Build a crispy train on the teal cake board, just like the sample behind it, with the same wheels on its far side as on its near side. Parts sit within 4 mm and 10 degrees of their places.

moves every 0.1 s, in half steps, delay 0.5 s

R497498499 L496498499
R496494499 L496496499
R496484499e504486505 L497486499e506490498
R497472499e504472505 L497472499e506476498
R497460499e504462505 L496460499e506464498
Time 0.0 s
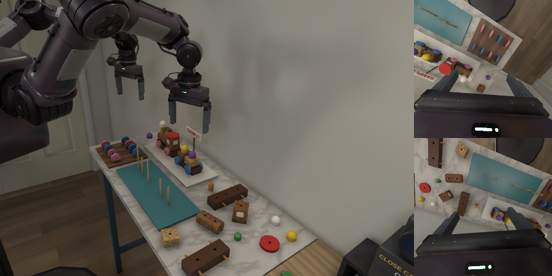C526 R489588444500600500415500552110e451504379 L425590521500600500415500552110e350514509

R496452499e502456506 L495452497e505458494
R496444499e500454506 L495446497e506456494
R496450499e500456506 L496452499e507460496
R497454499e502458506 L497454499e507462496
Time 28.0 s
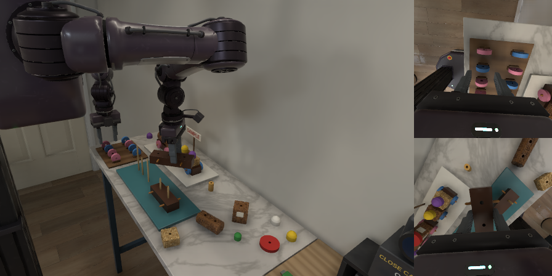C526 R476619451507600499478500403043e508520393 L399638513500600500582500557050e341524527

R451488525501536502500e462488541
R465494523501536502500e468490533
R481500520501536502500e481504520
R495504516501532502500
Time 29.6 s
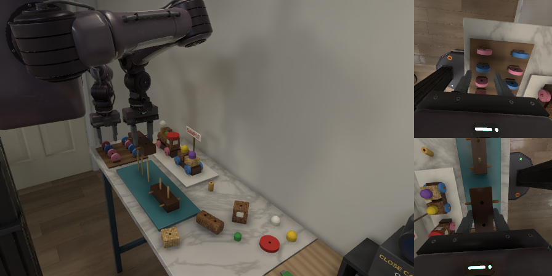C526 R448614466504600495419500442043e489512420 L399638513500600500582500557050e341524527

R499522496
R499526498500500500500
R499530498
R499532496
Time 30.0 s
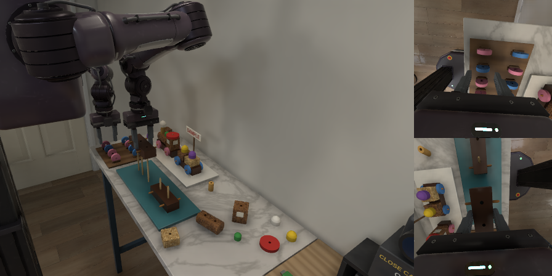C526 R448618466504600494418500443043e489514421 L399638513500600500582500557050e341524527

R499532498
R499532496
R501532496
R499532498
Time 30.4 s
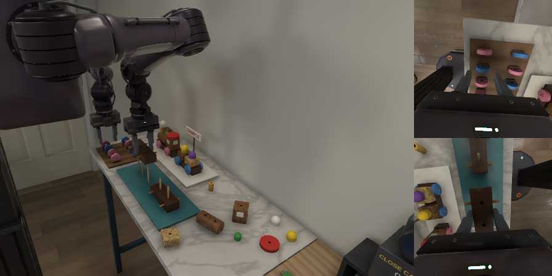C526 R448624466504600494418499442043e488517422 L399638513500600500582500557050e341524527

R499532498e494538502
R499532496e496540499
R499532496e495542497
R499532498e493542498
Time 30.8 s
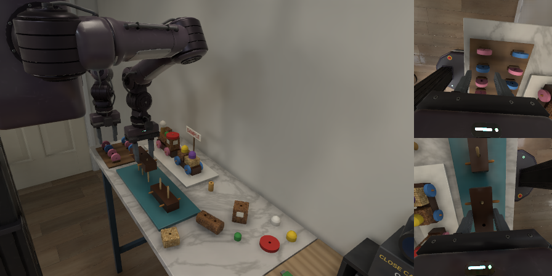C526 R448631466504600494418499442043e487522423 L399638513500600500582500557050e341524527

R499528498e492532500
R499522496e495526497
R499514498e497522497
R501506496
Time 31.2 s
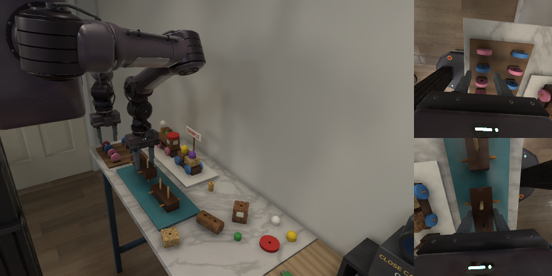C526 R448639466504600494418500442043e486529423 L399638513500600500582500557050e341524527

hold
hold
hold
R499500498500500500514 L501510496502498499497
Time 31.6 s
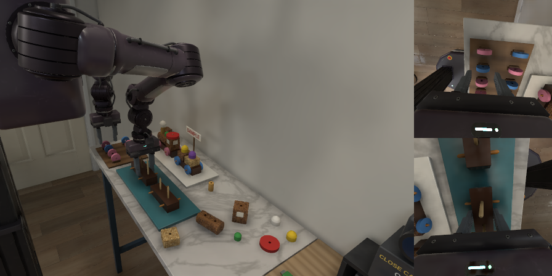C526 R448645466504600494418499442043e485536422 L399638513500600500582500557050e341524527

L504524492
L502534493
L501538497
L499534498500500500497
R499498496 L499526496
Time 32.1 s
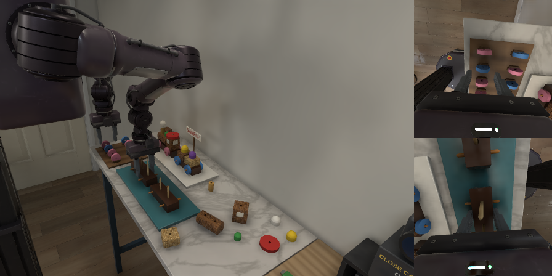C526 R448646466504600494418500442043e486538421 L399638513500600500582500557050e341524527

L499514496499500498497
hold
L499498498500500500497
hold
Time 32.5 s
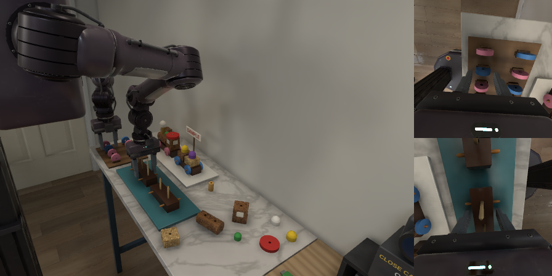C526 R448646466504600494418500442057e485538421 L400645512500600500581500558047e346527529

L499498498502500499497
hold
L499498496500500500497
hold
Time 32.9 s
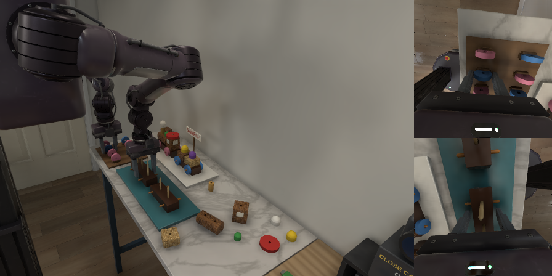C526 R448646466504600494418499442057e486538421 L400649512500600500581500558041e347528530

hold
L499500498500500500497
hold
hold
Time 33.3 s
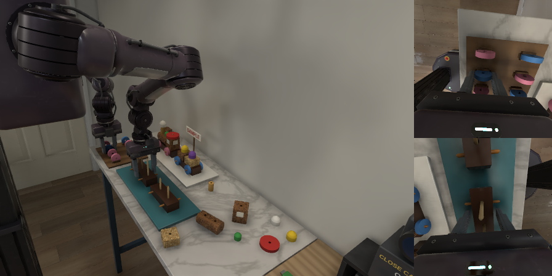C526 R448646466504600494418499442057e486538421 L400649512500600501581499558036e347528529

hold
R499486498 L499486498
R501472497 L499470498
R506460494502494499500 L499452498
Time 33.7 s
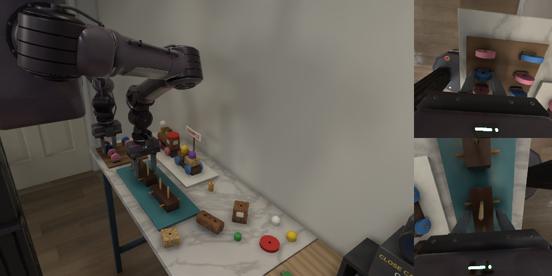C526 R448646466504600494418499442057e486538421 L400649512500600500581500558033e348528530

R513454488502486499500 L501440496501498502500
R537454472500482500500 L504438492501490502500
R562458456501480502500 L509440489500480500500
R576466447501478502500 L523440478500470500500
R583474443501480502500e553458429 L537440465500466500500
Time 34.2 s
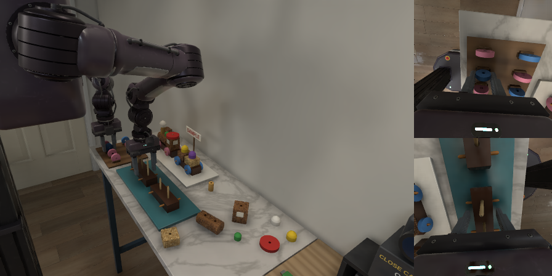C526 R448643466504600494418499442057e486536421 L400646512500600500581500558032e346527529

R587480442501484502500e547460427 L550446453501464502500
R585484442501484502500 L560456444501464502500
R585486442501486502500 L570466436500466500500
R584490441500486500500 L573476431500468500500
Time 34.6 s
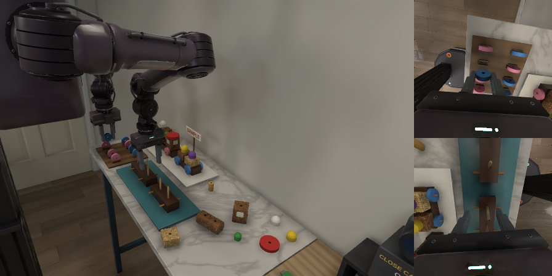C526 R456634461504600496426500432057e495528414 L401633511500600500576500564032e340524527

R584492441502486499500e521474425 L576484428500468500500e632504514
R586492440502486499500e516478424 L576490426500470500500e641488503
R586494440501486502500e513498419 L576494428500470500500e641478488
R586498440501488502500e509508420 L576498428500470500500e634486473
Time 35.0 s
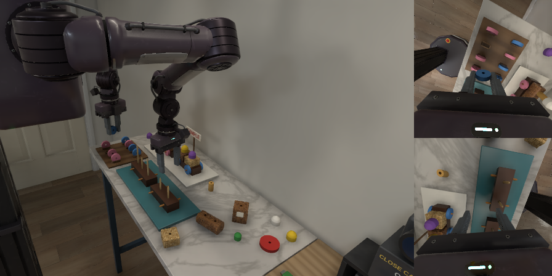C526 R475629448503600497436500423057e506520397 L411622502500600500557500582032e351523531

R586498440500488500500e504514424 L576504428500472500500e620502463
R584500441500486500500e499508435 L577508430499474498500e605512455
R582502441500484500500e497510442 L575510431499474498500
R585504442500484500500e495514451 L575514431499474498500
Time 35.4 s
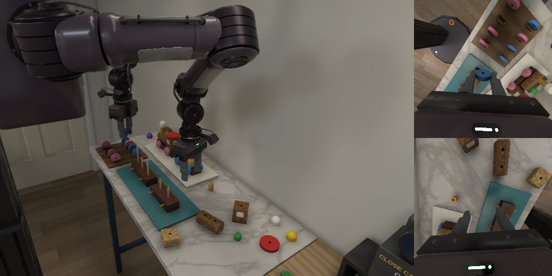C526 R494627436503600498445500416057e511515380 L428618487500600500536500593032e379523534

R583508443501482502500 L573518431500474500500
R580512446501480502500 L574520433500472500500
R569516453500478500500 L574526433499470498500
R554522465500478500500 L570530436499470498500
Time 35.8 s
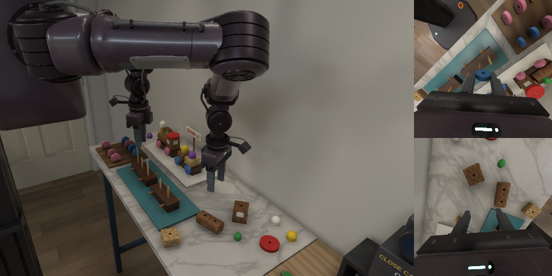C526 R514627423502600499454500411057e512516362 L446619472499600501515499599032e407523526

R529522479500484500500 L567534440499470498500
R508518493500490500500 L565538440499468498500e546528419
R497510499 L559542446499466498500e536534420
L549546456499464498500e522544428
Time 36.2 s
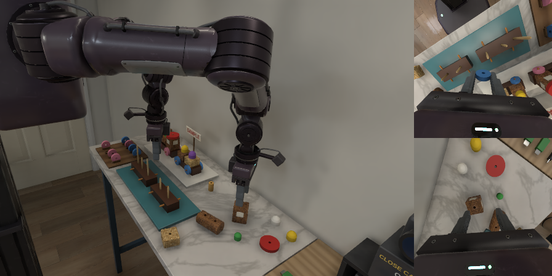C526 R533629411501600499467500406057e511518353 L463623456499600501494499600032e425529513

L532548469499466498500
L520544483501470497500
L508536493501478497500
L499526498499490498500
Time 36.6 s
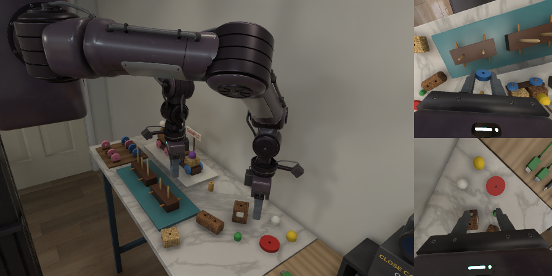C526 R541634405500600500479500402057e511520353 L479631442499600500470499595032e437536495

L497512503499496498500
hold
hold
hold
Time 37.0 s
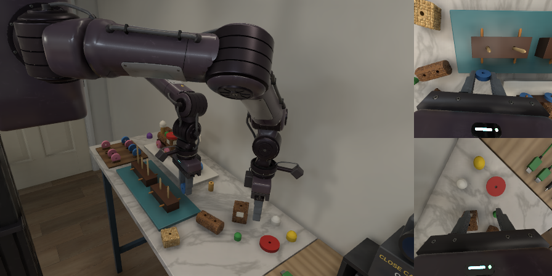C526 R541635405500600500479500402057e511520353 L488641435499600500447499585032e440544483

hold
R496498501
R495496504 L496498499
hold
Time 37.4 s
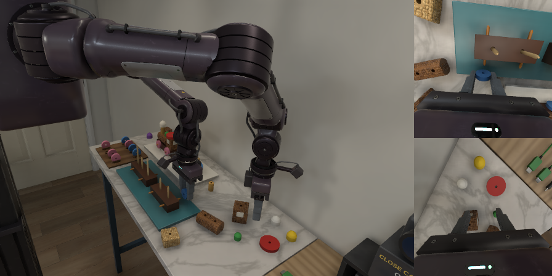C526 R541635406500600500479500402057e511520353 L489645435500600500442500582032e440546481

R496498501
L496498501
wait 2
L494508500
L489516499
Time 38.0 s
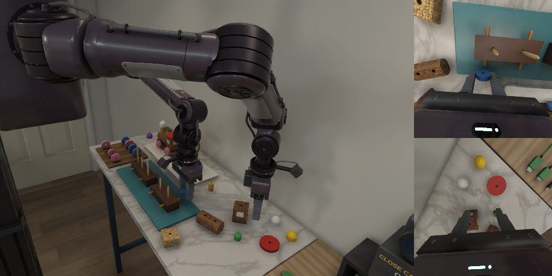C526 R541635406500600500479500402057e511520353 L488645434500600500442500582032e440546481

L486514496
L486508494
L485502492e493516498
L482498491e491518499
L482498491
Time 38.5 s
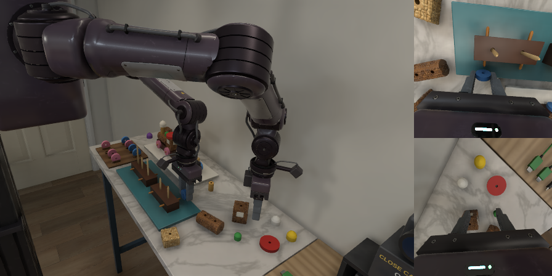C526 R541635406500600500479500402057e511520353 L488646434500600500442500582032e440547481

L485498492
L488500495
hold
hold
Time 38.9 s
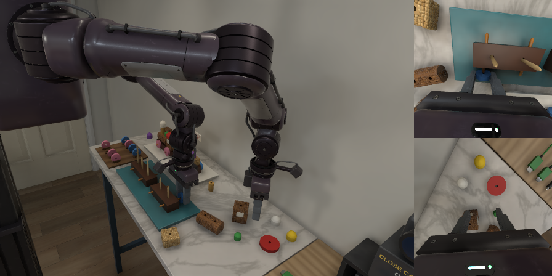C526 R541635406500600500479500402057e511520353 L485648433500600500442500582032e438550482

hold
L498498501498500501518
hold
L496498501500500500500
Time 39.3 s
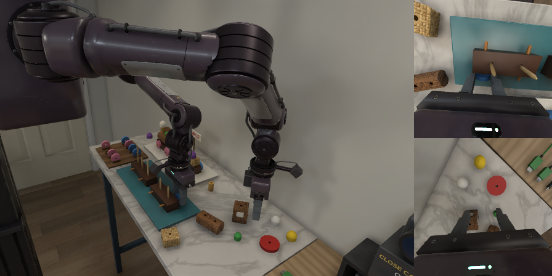C526 R541635406500600500479500402057e511520354 L483648431500600500442500582032e437551482

hold
hold
hold
L498492501
L498478501
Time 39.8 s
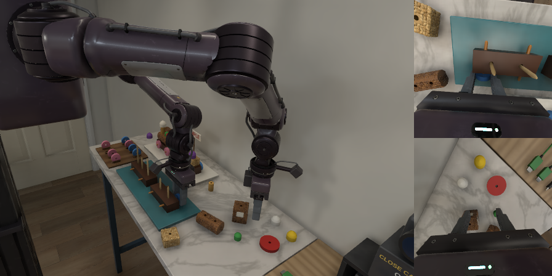C526 R541635406500600500479500402057e511520354 L483648431500600500442500582032e437551482

L499464503
L501452504500502500500
L498450507500510500500
L489456512500520500500
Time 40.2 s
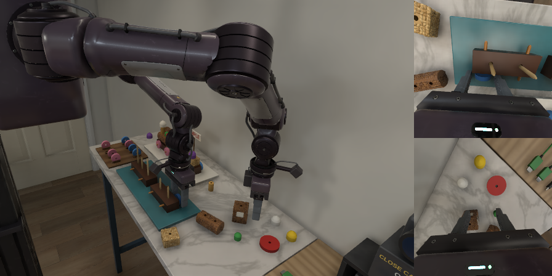C526 R541635406500600500479500402057e511520354 L483648431500600500442500582050e437551482

L479462527500530500500
L470464545500534500500e493456550
L458464559500536500500e485446565
L447464573500536500500e467454577
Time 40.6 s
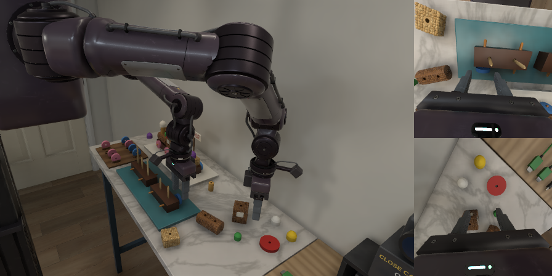C526 R541635406500600500479500402057e511520354 L484640432500600500444500583050e438548484

L441468579498534501500e456452581
L438472584498532501500e450446576
L437476587501528502500e444454570
L438478584501526502500e436466564
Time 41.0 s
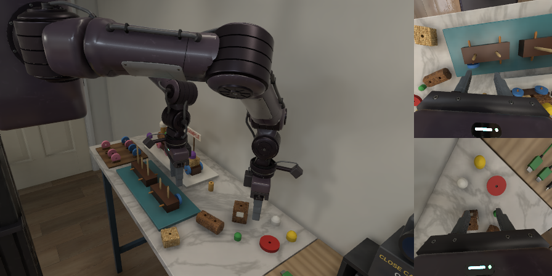C526 R541635406500600500479500402057e511520354 L479631439500600500464500593050e437541493

L438482584500528500500e423474563
L437484587500526500500e417476557
L435488589501526502500e412476552
L437490588500526500500e407478543
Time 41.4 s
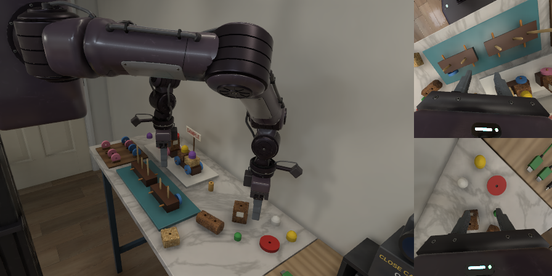C526 R541635406500600500479500402057e511520353 L466625457500600499489501599050e427530510

L437492587500526500500e403482538
L436494585500524500500e404486528
L437498587500526500500e400496521
L437500588502528499500
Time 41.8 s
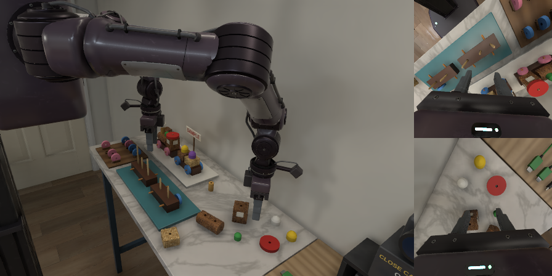C526 R541635406500600500479500402057e511520353 L453621476500600499509501600050e410523525

L437504587502528499500
L437508587501528502500
L439514586501530502500
L440522583500534500500
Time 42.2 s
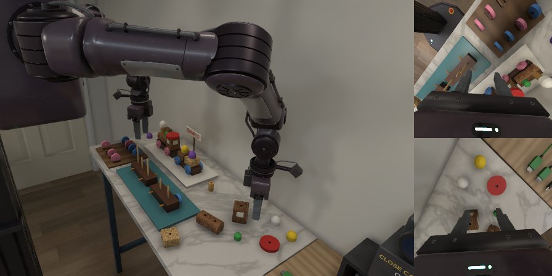C526 R541635406500600500479500402057e511520353 L439620495500600499529501596050e387519533

L444530576502536499500
L451536565502536499500
L463544549500536500500
L475550533500534500500
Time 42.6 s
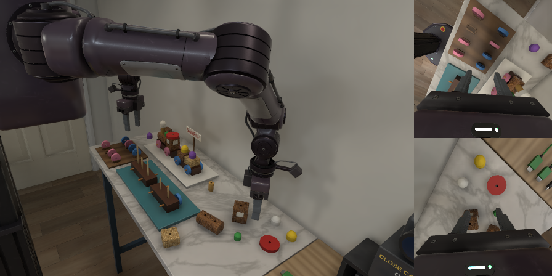C526 R540635406500600500479500402057e511520353 L425621514499600499549501587050e364519534

L484544517502526499500
L494532506502516499500
L498520501
L499508498500502500500
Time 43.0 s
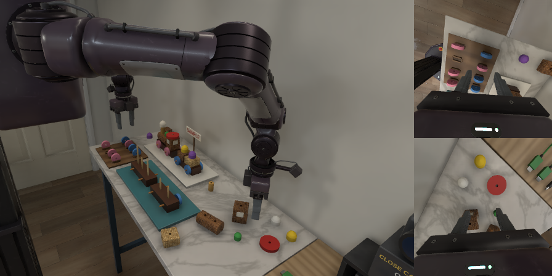C526 R540634406500600500479500402057e511520353 L414628530499600499570501571050e351521531

hold
hold
hold
hold
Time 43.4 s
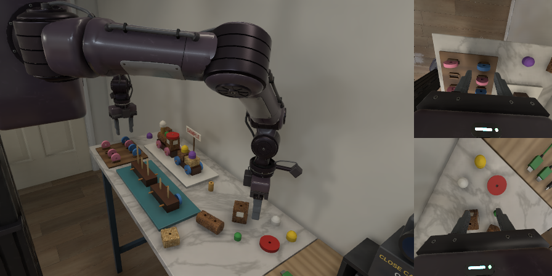C526 R540635406500600499479499402057e511520353 L411637534499600499581501558050e351523531

L499498496
L501498496
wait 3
L500510500502500499497
L500524500501500497496
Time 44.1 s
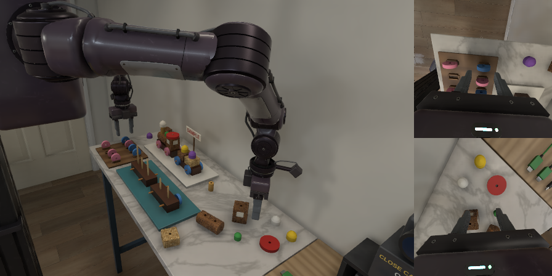C526 R540635406500600499479499402057e511520353 L411638534499600499582501558050e352523531

L497534499
L497540499502500499497
L500536500e520522502
L500528500500500500497e511520501
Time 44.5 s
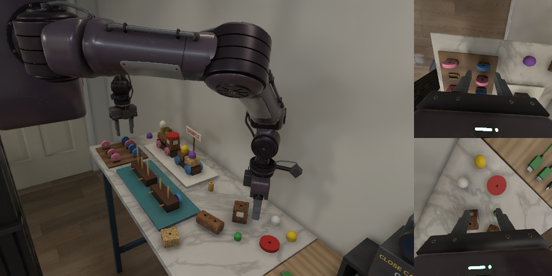C526 R540635406500600499479500402057e511520353 L411638534499600500581501558050e352523531

L497514499e509508501
L499502498499502498497
hold
L499498498502500499497
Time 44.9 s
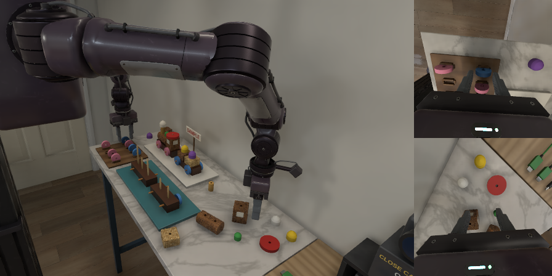C526 R540635406500600499479499402057e511520353 L412647534500600500582500558043e356526532

hold
hold
L499498498500500500497
hold
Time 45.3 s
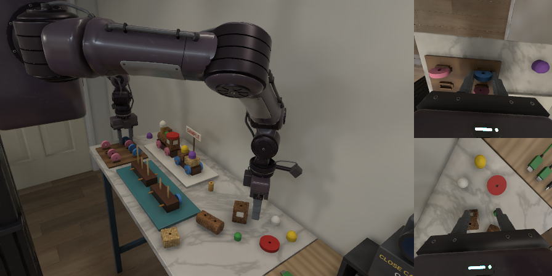C526 R540635406500600499479499402057e511520353 L411649534500600500582500557037e357528532

hold
L499498498500500500497
L497496499
L497486499
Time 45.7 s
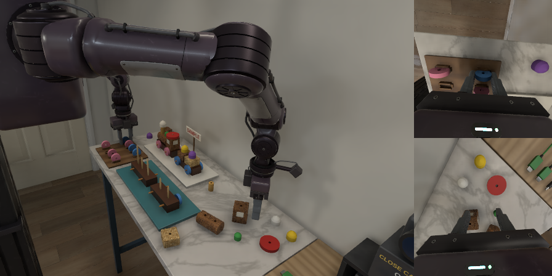C526 R540635406500600499479500402057e511520353 L412649534500600501582499557034e357528532

L499472498498500501500
L499454498
L497446499500498500500
L501458496500488500500
L507476487500478500500
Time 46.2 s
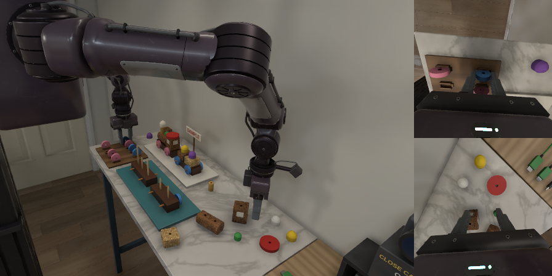C526 R540635406500600499479499402057e511520353 L411649534500600500582500557031e357528532

L516486476500470500500
L527488465501466502500
L537490449501464502500
L546490438500464500500
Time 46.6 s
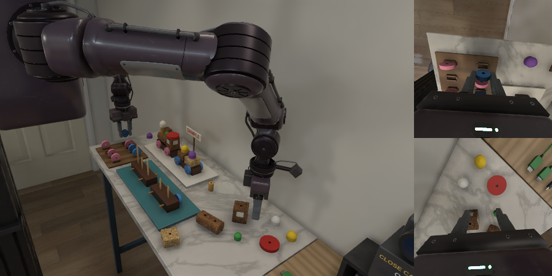C526 R540635406500600499479500402057e511520353 L412639534500600500581500559031e352525531

L555492427500464500500e566510511
L559494421500464500500e582512508
L563496418500466500500e585514505
L562498416500468500500e593522496
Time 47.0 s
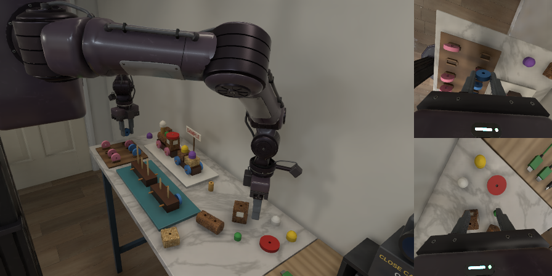C526 R540635406500600499479499402057e511521353 L416636528500600500565500576031e354525532

L564500415500468500500e592524493
L564502415499468498500e595524483
L564502415499468498500
L562502416500470500500
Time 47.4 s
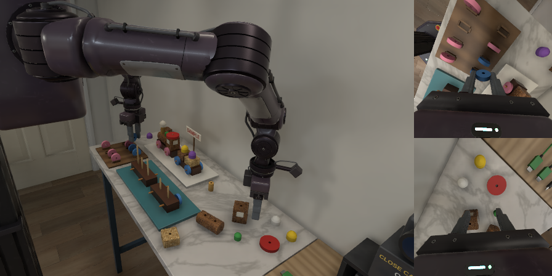C526 R540635406500600499479500402057e511520353 L429635512500600500542500591031e367527534

L562504416498470501500
L563506418500468500500
L561508418500466500500e584526447
L561508418499466498500e582522439
